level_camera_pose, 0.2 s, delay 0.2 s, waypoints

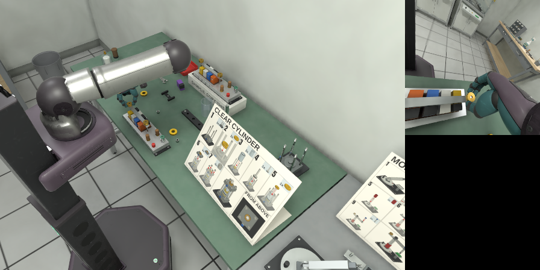R -333 922 1004, -1 100 -1, -99 -1 -12, 17, tips 14 32 124, 24 64 125, 7 64 125, -9 40 60, -21 40 54. Base. Camera 1009, 0 75 66, 100 0 0
R417730501499600499401499488017t500500500i500500500m500500500r500500500l500500500 B500500500

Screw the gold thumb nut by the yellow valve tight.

R416730500498600502445497583002t503514495i499493498m500493497r500500499l500501498
